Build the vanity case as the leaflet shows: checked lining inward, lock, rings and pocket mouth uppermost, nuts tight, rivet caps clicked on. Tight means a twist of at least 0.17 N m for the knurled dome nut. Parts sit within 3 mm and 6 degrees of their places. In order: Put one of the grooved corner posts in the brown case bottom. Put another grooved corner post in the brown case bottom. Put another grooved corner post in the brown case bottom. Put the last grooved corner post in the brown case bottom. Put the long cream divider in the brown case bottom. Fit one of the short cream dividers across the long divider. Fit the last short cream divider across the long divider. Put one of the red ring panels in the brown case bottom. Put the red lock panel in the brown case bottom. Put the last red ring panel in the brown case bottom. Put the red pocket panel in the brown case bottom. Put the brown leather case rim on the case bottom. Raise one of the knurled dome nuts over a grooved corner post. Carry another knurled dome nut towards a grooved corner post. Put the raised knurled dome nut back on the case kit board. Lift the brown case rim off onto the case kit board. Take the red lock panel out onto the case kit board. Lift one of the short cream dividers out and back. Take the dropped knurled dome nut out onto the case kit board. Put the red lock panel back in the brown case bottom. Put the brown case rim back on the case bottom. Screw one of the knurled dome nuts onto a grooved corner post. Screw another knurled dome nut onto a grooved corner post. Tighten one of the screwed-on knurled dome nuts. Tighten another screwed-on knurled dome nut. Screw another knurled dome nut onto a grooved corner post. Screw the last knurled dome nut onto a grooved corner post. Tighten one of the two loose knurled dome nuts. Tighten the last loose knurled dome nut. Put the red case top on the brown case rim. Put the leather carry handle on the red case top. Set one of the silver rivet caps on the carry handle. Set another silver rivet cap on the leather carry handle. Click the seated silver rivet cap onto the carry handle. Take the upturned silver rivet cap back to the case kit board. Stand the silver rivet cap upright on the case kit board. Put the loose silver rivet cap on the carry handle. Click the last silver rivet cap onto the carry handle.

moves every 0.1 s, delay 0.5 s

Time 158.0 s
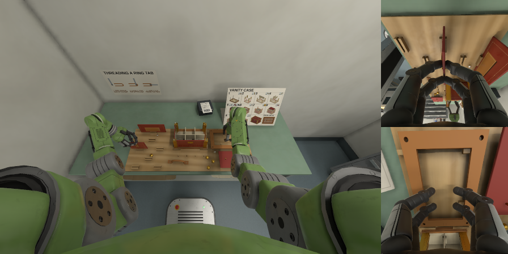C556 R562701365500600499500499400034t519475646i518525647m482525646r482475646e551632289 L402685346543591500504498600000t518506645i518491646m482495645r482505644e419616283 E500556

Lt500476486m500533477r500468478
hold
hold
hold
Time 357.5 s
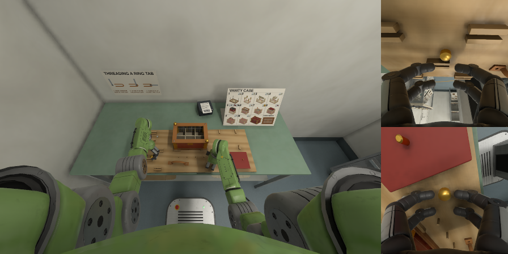C556 R530716323493600503466500406032t518476631i518524630m482524630r482476630e544642246 L426707327500587451600500500033t518525631i518476631m482475631r482525631e439624286 E500556

Ri500492496m500493496r500507496
Rt500507498i500491497m500492497r500508497
Rm500496499r500504499
Rt500504500i500496500m500501502r500499502
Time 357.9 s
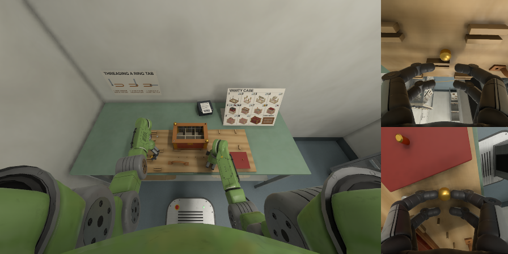C556 R530716323493600503467500406021t518481630i518518629m482517630r482483630e544642246 L426707327500587451600500500033t518525631i518476631m482475631r482525631e439624286 E500556

Rt500503500m500504503r500496503
hold
Rt500503499i500494498m500501501r500499501
Rt500504498i500493497m500498499r500502499
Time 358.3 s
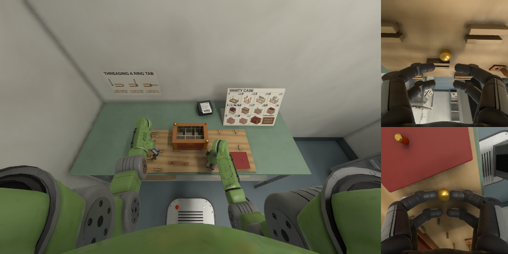C556 R530716323493600503467500406018t518483629i518516629m482510626r482490626e544642246 L426707327500587451600500500033t518525631i518476631m482475631r482525631e439624286 E500556

Ri500492496m500497498r500503498
Rt500506497i500491496m500496498r500504498
R501498499i500490495r500504498
R501485501500497500500i500492496r500501499
R501469504500494500500t500503499i500495498m500503502r500497502
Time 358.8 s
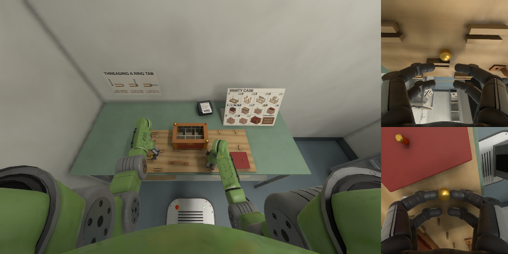C556 R530716323493600503467500406018t518483630i518517630m482512628r482488629e544642246 L426707327500587451600500500033t518525631i518476631m482475631r482525631e439624286 E500556

R501456509500488500500
R502451513500482500500m500503501r500498501
R502455515500479500500t500505498i500493497m500500499r500501500
R502463515500480500500t500505497i500492496m500498498r500502498
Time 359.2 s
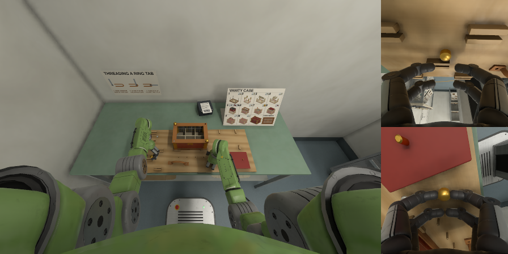C556 R530715323493600502467500406017t518483630i518516630m482509627r482492627e544642246 L426707327500587451600500500033t518525631i518476631m482475631r482525631e439624286 E500556

R502471515499481500500t500506497i500491496m500497498r500503498
R502476515499480500500t500505497i500492496m500498499r500501499
R502481517500476500500t500504498i500493497m500500501r500499501
R502486519500473500500t500505498i500492497m500500501r500500501
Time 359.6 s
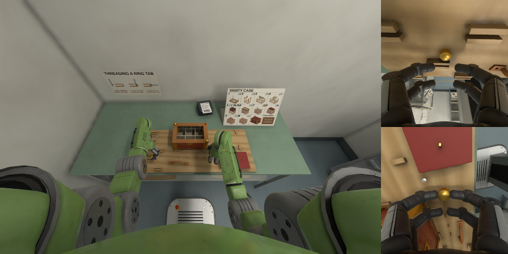C556 R531695329492600502491501400018t518483630i518517630m482511628r482489628e544639251 L426707327500587451600500500033t518525631i518476631m482475631r482525631e439624286 E500556

R503490520500471499500t500506497i500491496m500499500r500501500
R503491521500471500500i500490495r500502498
R503493520500472500500m500498499
R503495520500472500500
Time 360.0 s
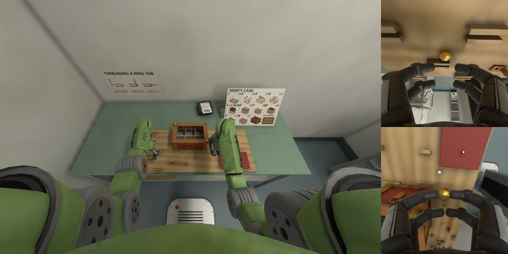C556 R532684335492600499522501402017t518483630i518516630m482509627r482491627e543635260 L426707327500587451600500500033t518525631i518476631m482475631r482525631e439624286 E500556

R503498523501468500500r500501500
R504499527501462500500
R504501531501456500500
R504501534501452500500
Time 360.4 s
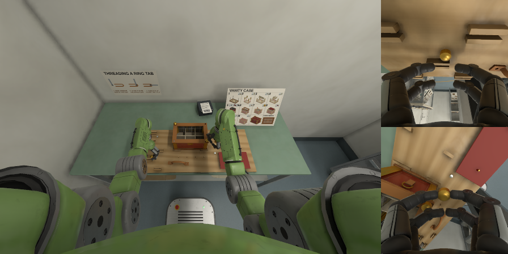C556 R533681343493600495556500417017t518483630i518516630m482509627r482492626e543631268 L426707326500587451600500500033t518525631i518476631m482475631r482525631e439624286 E500556

R504502536501451500500
R505502536501451500500
R505502533501453501500
R504501530501457501500
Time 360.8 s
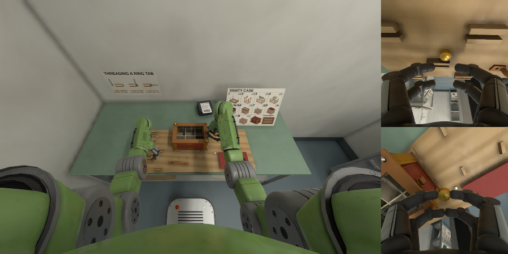C556 R534681354497600493589500455017t518483630i518516630m482508627r482493626e542626280 L426707326500587451600500500033t518525631i518476631m482475631r482525631e439624286 E500556

R503500522501467500500
R502500514502478500500
R501500506502489500500
Rt500505497i500492496m500501500r500499501
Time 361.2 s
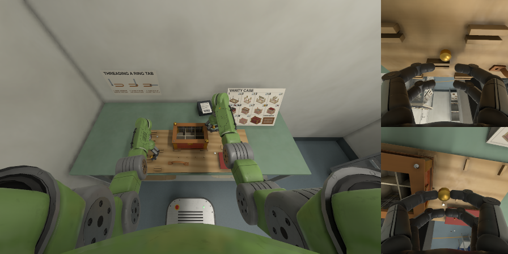C556 R537682371502600491594501533017t518483630i518516630m482508627r482493626e541615299 L426707326500587451600500500033t518525631i518476631m482475631r482525631e439624285 E500556

Rt500503499i500495498m500504502r500496503
Rt500502499i500496498m500505502r500495502
L500500499
L500507500500499500500
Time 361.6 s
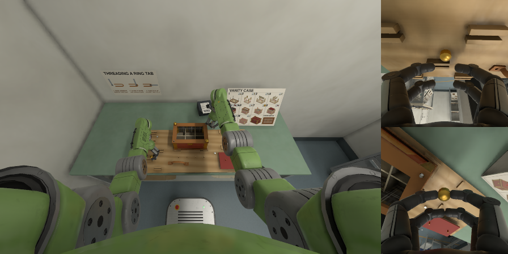C556 R537683378505600493577500564017t518483630i518516630m482508627r482493626e540610305 L426707326500587451600500500033t518525631i518476631m482475631r482525631e439624285 E500556

L501515500
L501516499
L501512499
L501507499
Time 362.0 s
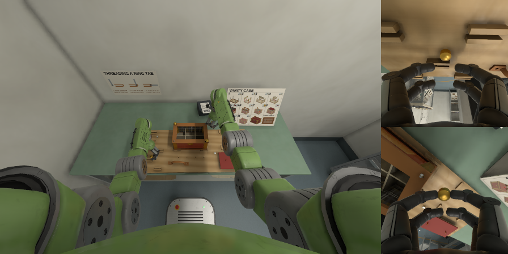C556 R537683379505600494577500564018t519482630i518517630m482512628r482489628e540610305 L426707326500587451600500500033t518525631i518476631m482475631r482525631e439624285 E500556

L501503498501500500500
Lt500496501i500504501m500505500r500495500
L500502499t500491501i500510501m500511500r500489500
Lt500489501i500511501m500512500r500488500
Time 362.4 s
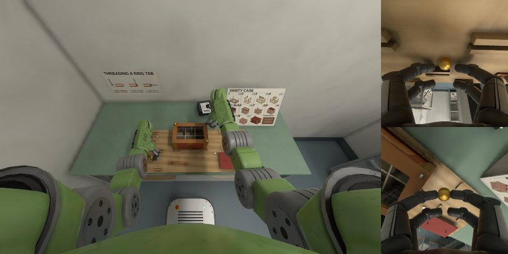C556 R537683378505600494577500564018t519482630i518517630m482513628r482488628e540610305 L426713326500587451600500501033t518525630i518476630m482475631r482525631e438626287 E500556

Lt500491500i500510501m500505500r500495500
Lt500500501i500500501m500502500r500498500
Lt500503499i500503498m500502498r500498498
Lt500501497i500507496m500506496r500494496
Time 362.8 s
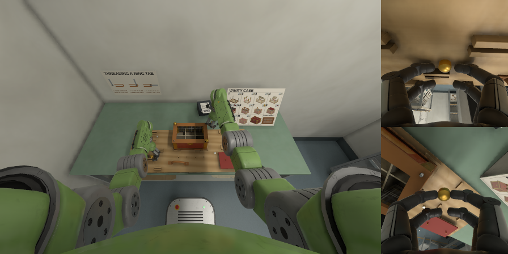C556 R537683379505600494577500564018t519482630i518517630m482513628r482488628e540610306 L426713327500588452600500501028t518522630i518477630m482479631r482521631e438626288 E500556

Lt500499498i500510496m500509495r500491495
hold
Lt500494499i500510498m500507498r500493498
hold
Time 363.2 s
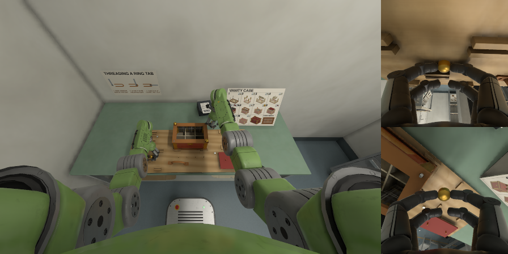C556 R537683379505600494577500564018t519482630i518517630m482513628r482488628e540610306 L426713327500588452600501501019t518517630i518481630m482485630r482515630e438626288 E500556

Li500511497m500504499r500496499
Lt500493498i500512496m500505498r500495498
R493498499 L502494497499499500500
R479496499 L503480498499497500500
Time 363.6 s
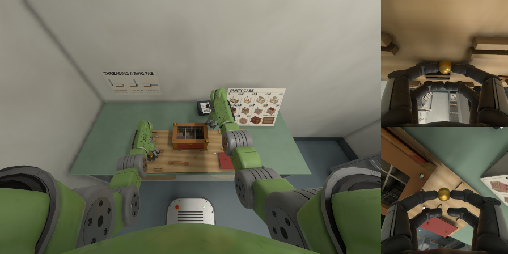C556 R537683379505600494577500564018t519482630i518517630m482513628r482488628e540610306 L426713327500588452600500501018t518518629i518484629m482493626r482507626e438626288 E500556

R470495498 L509467503500490500500t500495498i500510496m500503499r500497499
R472496497 L521465509500475500500
R481498497 L531468514500463500500
R492499498 L537471516499457499500i500509496m500502499r500498499
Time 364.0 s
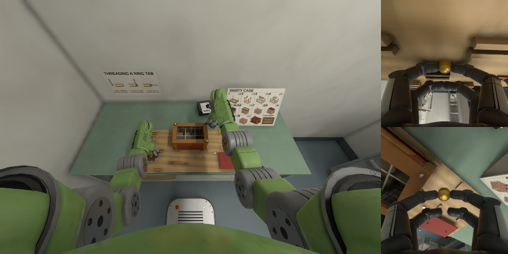C556 R536683379505600494577500564018t519482630i518517630m482513628r482488628e539610306 L427713327500587452600500502017t518517630i518484630m482494627r482506627e438626287 E500556

R498499499500500501500 L539472517499455499500i500508497
L540472517499454499500t501495498m500501500r500499500
L540472516500453499500
L539473515500452499500t500496498
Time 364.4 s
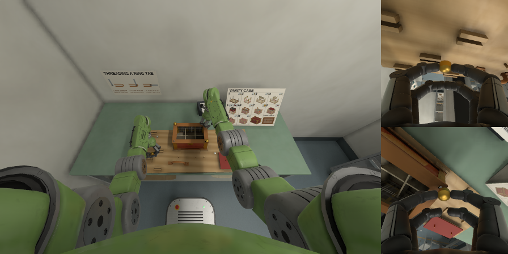C556 R526682378505600494577500564018t519482630i518517630m482513628r482488628e535609306 L435700330515588455594501533017t518518631i518484630m482494628r482506628e439624285 E500556

L535475514500452499500t500496498i500507497m500501500r500499500
L530479512500452499500
R501499499 L523484509500456499500m500500499
L517489506500464499500t500496498i500506497m500500499r500500499
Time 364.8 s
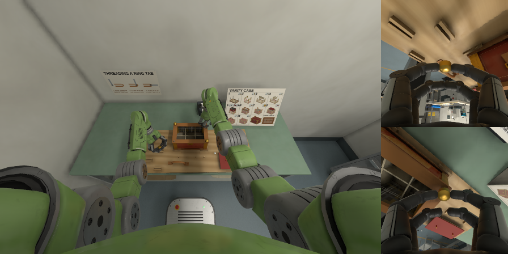C556 R525682378505600494577500564018t519482630i518517630m482513628r482488628e534609306 L452688338540588474554501584017t519518631i518484631m482493628r482507628e440628278 E500556

L512493504500471499500t500497499i500505498m500499500r500501500
L510496502501473499500
L509496503501473499500
L509495503500473499500t500496498i500506497m500501500r500499500
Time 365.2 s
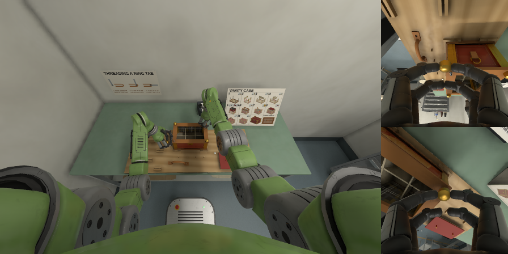C556 R525681378505600494577500564018t519482630i518517630m482513628r482488628e534609306 L465680345547588505489501599018t519518631i518484631m482493629r482507629e443636266 E500556

L510496502500471499500
L511497502500466500500t500497499i500505498m500499501r500501501
L511498502500465500500
L509498503500466500500t500497498r500501500
